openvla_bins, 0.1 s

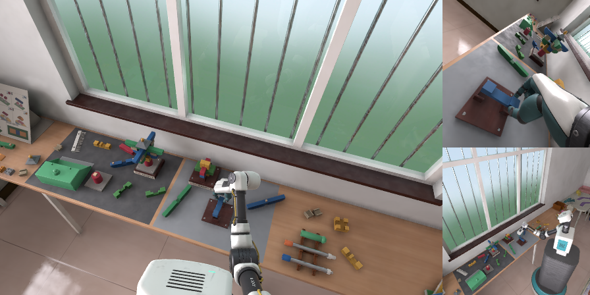R -1 240 1291, -6 64 77, -94 -29 16, 10, tips 16 29 124, 15 62 125, 6 45 62, -10 43 56, -22 42 51. Base. Camera 1228, 4 -64 -77

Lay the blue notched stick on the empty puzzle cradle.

128 130 131 130 128 127 0 128 128 128 128 128 128 128 128 128 128 128 128 128 128 128 128 128 128
